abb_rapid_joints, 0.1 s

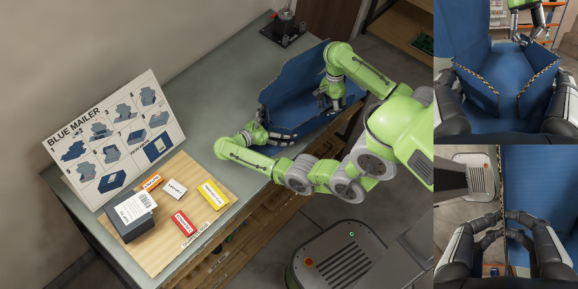R joints -19 -18 83 37 60 -144 73, 440 -62 61, -16 0 -99, 99 5 -16, 0, tips 18 -9 142, 18 5 141, -18 5 140, -18 -8 143. L joints 22 8 29 39 124 -134 28, 502 119 43, 6 -98 -18, -100 -5 -5, 126, tips 19 82 141, 18 -80 140, -18 -82 141, -18 88 137. Torso joints 741. Base. Camera -193 823 1338, 47 -29 -83, -53 -85 0
T_ROB_R: MoveAbsJ [-18.6,-18.0,83.5,36.5,60.0,-143.7,73.4], vmax, fine, tool0;
T_ROB_R: g_MoveTo 0.0;
T_ROB_R: Set_thumb [18.3,-8.6,142.0];
T_ROB_R: Set_index [18.4,4.9,141.3];
T_ROB_R: Set_middle [-18.4,5.1,140.1];
T_ROB_R: Set_ring [-18.4,-8.1,142.9];
T_ROB_L: MoveAbsJ [22.4,8.2,28.6,38.9,124.3,-133.6,28.3], vmax, fine, tool0;
T_ROB_L: g_MoveTo 126.1;
T_ROB_L: Set_thumb [18.7,82.1,140.8];
T_ROB_L: Set_index [18.4,-80.3,140.3];
T_ROB_L: Set_middle [-18.4,-81.6,141.0];
T_ROB_L: Set_ring [-18.4,87.6,137.4];
Set_torso [741.2];
Set_base [0.0,0.0,0.0];

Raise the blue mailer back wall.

T_ROB_R: MoveAbsJ [-18.7,-17.5,83.3,36.2,59.8,-143.7,73.7], vmax, fine, tool0;
T_ROB_R: Set_thumb [18.3,-2.6,139.0];
T_ROB_R: Set_index [18.4,-0.1,139.3];
T_ROB_R: Set_middle [-18.4,-4.9,135.1];
T_ROB_R: Set_ring [-18.4,-0.1,139.9];
T_ROB_L: MoveAbsJ [22.4,8.0,27.8,39.2,123.4,-131.8,26.7], vmax, fine, tool0;
T_ROB_L: Set_thumb [18.2,63.8,147.3];
T_ROB_L: Set_index [18.4,-63.3,146.3];
T_ROB_L: Set_middle [-18.4,-50.9,149.3];
T_ROB_L: Set_ring [-18.4,46.6,149.5];
Set_base [0.1,0.0,0.0];
